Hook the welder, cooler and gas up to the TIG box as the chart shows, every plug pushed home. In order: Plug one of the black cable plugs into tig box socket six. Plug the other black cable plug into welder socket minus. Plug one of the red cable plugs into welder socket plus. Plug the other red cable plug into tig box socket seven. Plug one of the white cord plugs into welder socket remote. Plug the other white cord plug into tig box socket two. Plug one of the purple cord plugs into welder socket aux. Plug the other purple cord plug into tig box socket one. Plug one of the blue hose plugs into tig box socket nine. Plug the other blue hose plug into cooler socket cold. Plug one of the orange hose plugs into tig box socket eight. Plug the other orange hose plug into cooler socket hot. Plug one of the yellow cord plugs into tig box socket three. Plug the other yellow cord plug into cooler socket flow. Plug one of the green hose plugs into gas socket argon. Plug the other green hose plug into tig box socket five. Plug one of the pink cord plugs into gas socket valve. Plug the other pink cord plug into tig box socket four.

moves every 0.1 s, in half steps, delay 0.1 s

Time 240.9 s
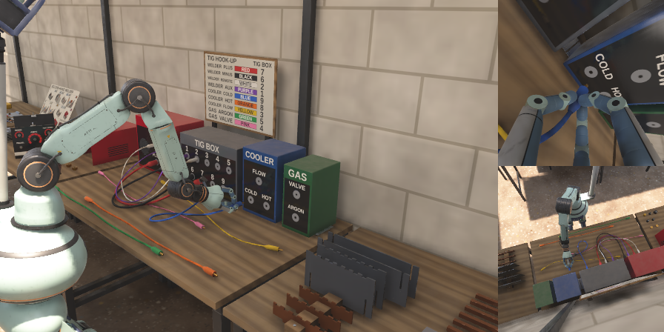C519 R489681650569546556572453449008t500484645i505502641m488509646e413571609

R514500515
Rt499515492i501497500m513484490
Rt499512494i504499501m510486492
Rt499513494
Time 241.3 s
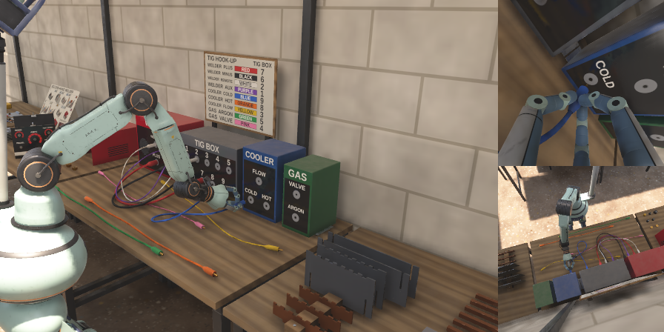C519 R492681653568546558574453451009t500484645i505501641m488509646e414573609

Rt499514493i502500501
Rt500510495i496502499m509488494
Rt500508496i498503500m507490495
hold
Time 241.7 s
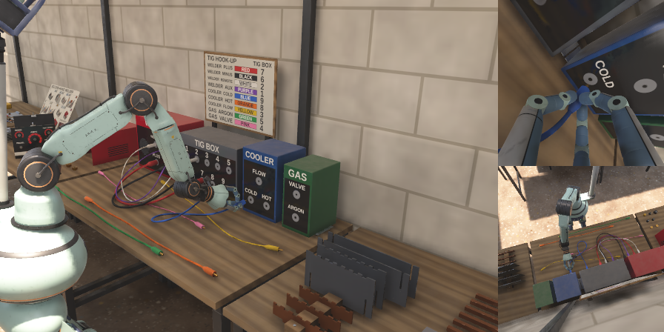C519 R492681653568546558574453451010t500484645i506502642m487510646e414573609

Rm507490495
hold
hold
R507500505500496500500
R513500509500492500500
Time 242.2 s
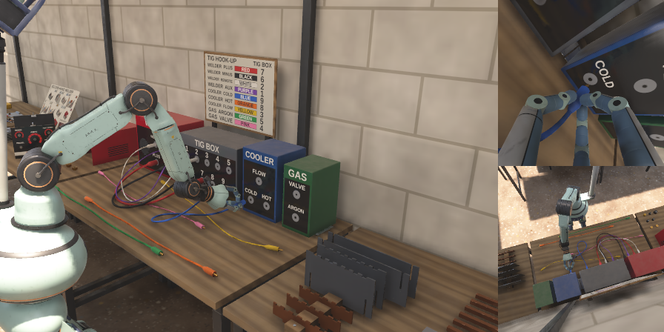C519 R492681653568546558574453451010t500484645i506504642m487510646e414573609

R516500512500492500500
R514500512500494500500
R510502507
R509504504
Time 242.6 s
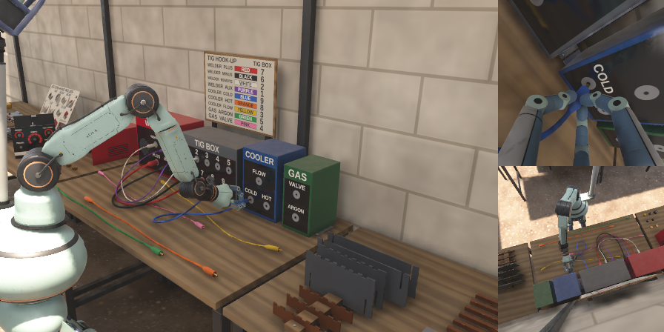C519 R495681655565546561576453454010t500484645i506504642m487510646e415574609

R508504503
R505502503m506490496
R503500502
hold
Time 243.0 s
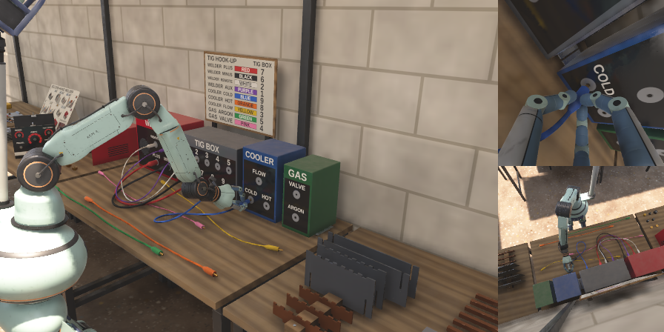C519 R496682656564546561576453455010t500484645i506504642m487510646e416576609

hold
hold
hold
R505494506491500509500
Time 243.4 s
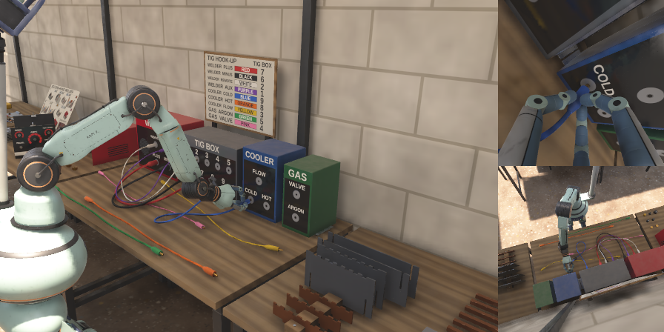C519 R497682656564546561576453455010t500484645i506504642m486509646e416576609

R510490510484500516500
R512492511488500511500t500510495i498499499m509490494
R515498513495500504500t500512495i496498498m512490493
Rt500513493i494497496m514490491
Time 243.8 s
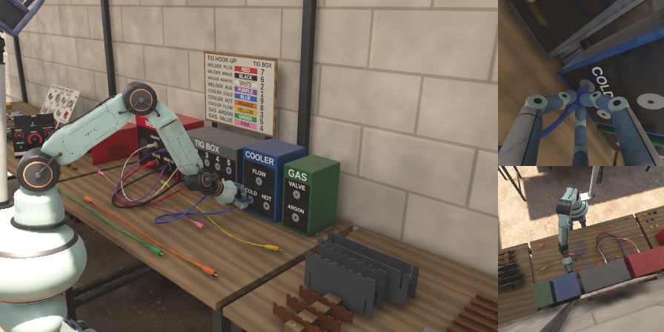C519 R498680657561555557579456458010t500484645i506503642m485507646e414573610

Rt500506498i497498498m512495494
R500500500t500504499i494496497m510497495
Rt500495505i507504506m496505504
Rt500497502i502501502m501502501
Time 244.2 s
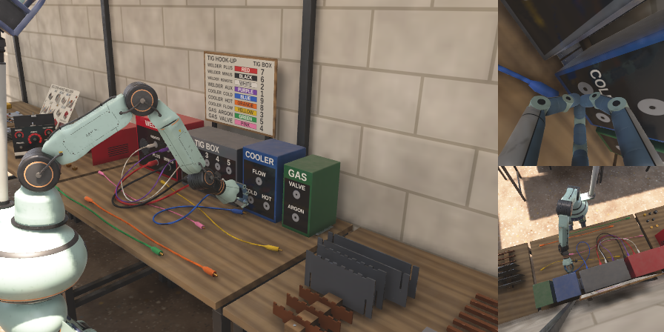C519 R499681658561555557579456458000t500491642i505503641m493502643e414573610

Rt500496503i506503504m496504503
Ri504502502
hold
hold
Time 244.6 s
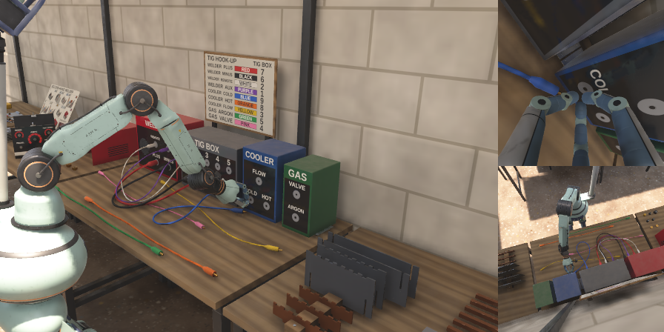C519 R499681658561555557579456458008t500487646i510506645m490506646e414573610

R487498494499506502500t500494500i506504500m494504500
R474494492499516502500t500489500i510506500m490506500
R468494500498528503500
R467496506497536505500
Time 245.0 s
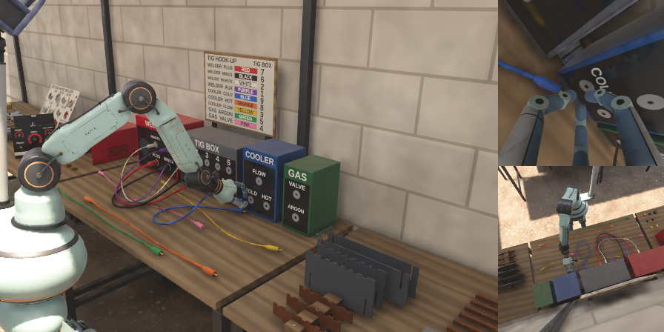C519 R496680657563556553577456454020t500481647i515509646m485509646e412571611

R469498512497540505500
R472498515497542505500
R476500517498542506500
R479502519498542506500
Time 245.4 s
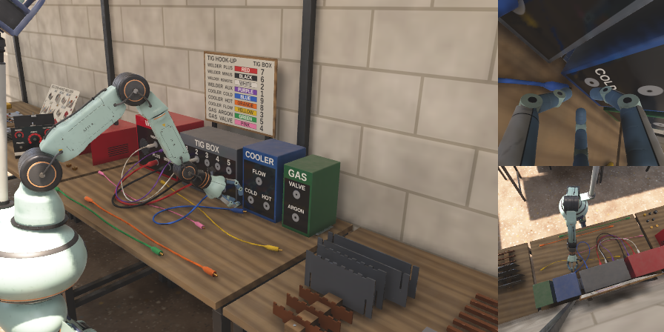C519 R490679659573559533563458435033t500475647i521512646m479512646e404567619

R482504522498542506500
R482506522500540507500
R489508519499532504500
R495510514500520503500
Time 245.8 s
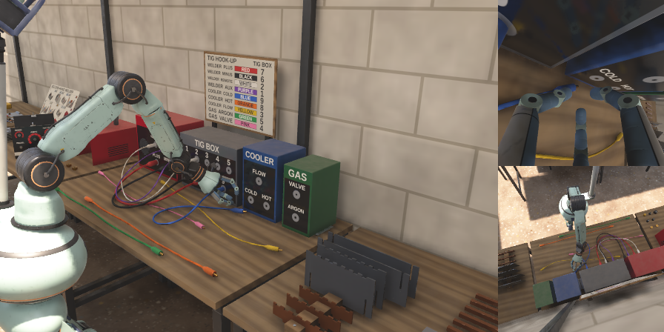C519 R485680664577563510543461418033t500475647i521512646m479512646e399568628

R498508506500510503500
R500502500500504500500
hold
R500500500
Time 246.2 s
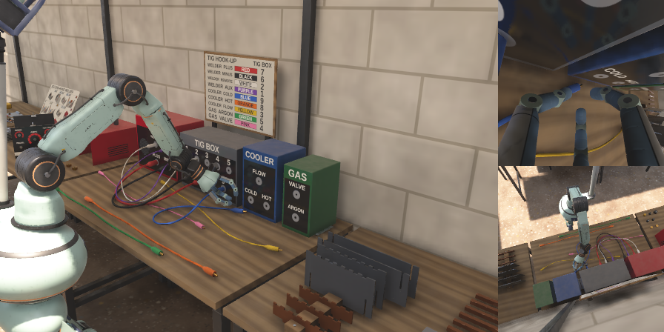C519 R485682666576564503535462415033t500475647i521512646m479512646e398570632

hold
hold
R514512505
R525528510
R526542508
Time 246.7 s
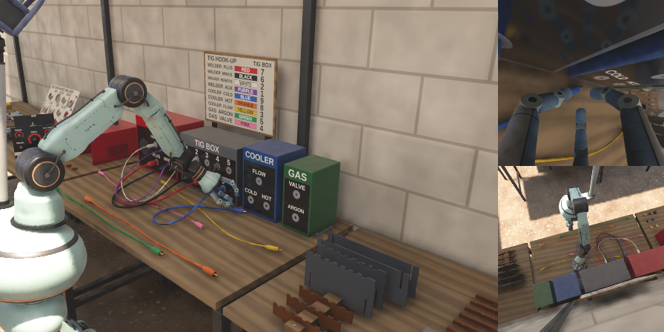C519 R486684667577564503535462415033t500475647i521512646m479512646e399571632

R521548505
R512540501500500500500
R504528501
hold
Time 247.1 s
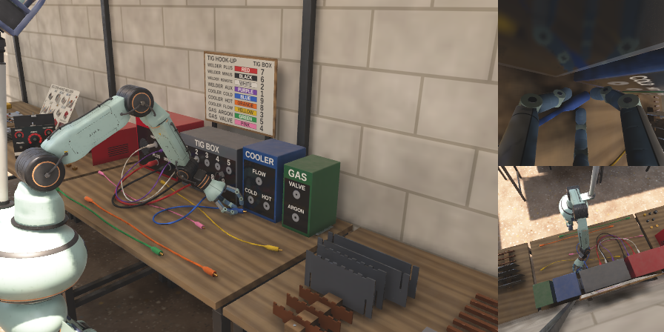C519 R490693668576564502535462415033t500476646i521512646m479512646e404580635

R500506500
Rt500497501
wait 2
R500510497t500509501i491494500m509495500
R500514497t500504499i493496497m507496497
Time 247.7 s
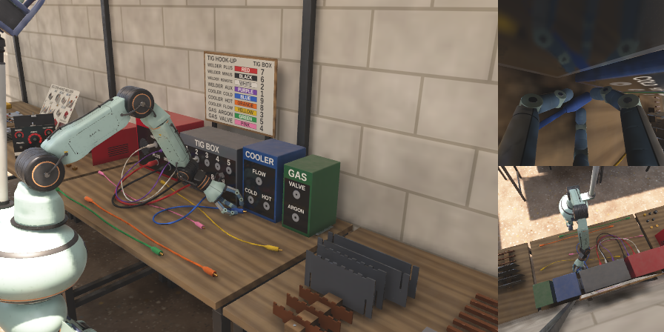C519 R490693668577564503535462414031t500478646i521512646m479512646e404581635

R501514498t500510496i485491493m515491493
R501512498t500512493i482490488m519486487
Rt500511495i485492491m517487489
Ri487493492
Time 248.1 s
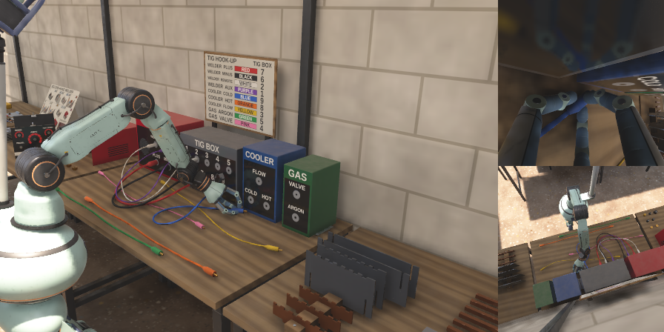C519 R490694668577564503535462414016t500485644i512506643m485511645e404582635

Rm515487490
R498506496m515486490
R497492490
R494476484
R490464469i490495494
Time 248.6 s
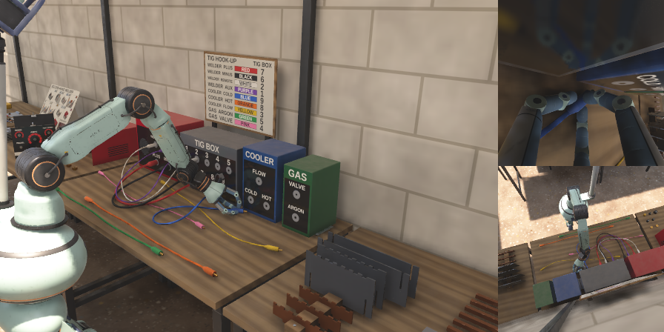C519 R490693667577564503535462415014t500484644i510505642m485511645e404581635

R486462454t500506497i500501501m510490494
R483468444
R486474444
R490484456i500501501m510489494
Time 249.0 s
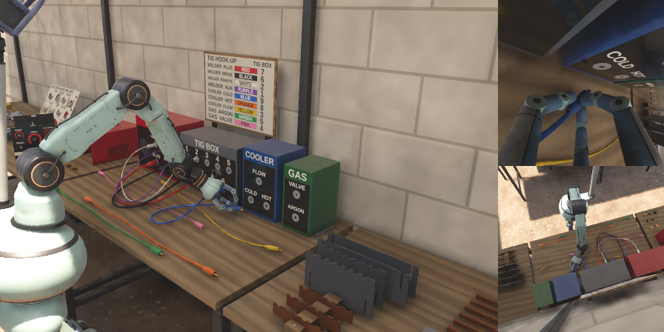C519 R487686658577564503535462415013t500484644i507504641m485510645e402572629

R494492471
R496496488
R498500496m509489494
hold
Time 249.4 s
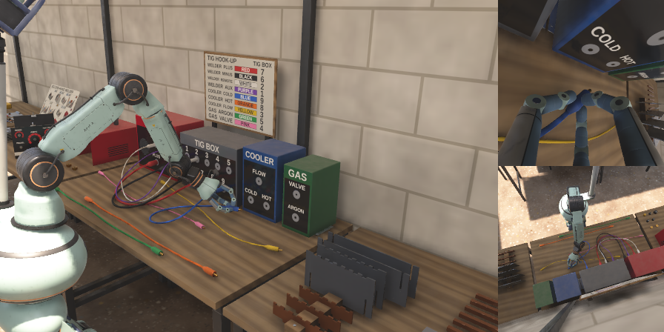C519 R486684651577564503535462415013t500483644i508505642m485510645e401568626

hold
Ri500499500m508488494
hold
hold
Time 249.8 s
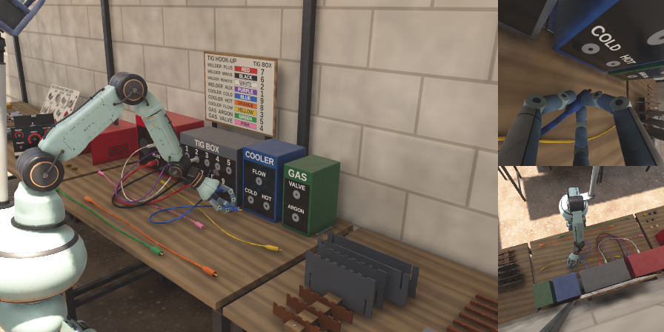C519 R486684651577564502535461415013t500483645i508505642m485509645e401568626

Rt500504499i506503503m504492497
R501498498500496500500
R501498496501488498500t500505498i501501500m505493496
R501496491502478494500
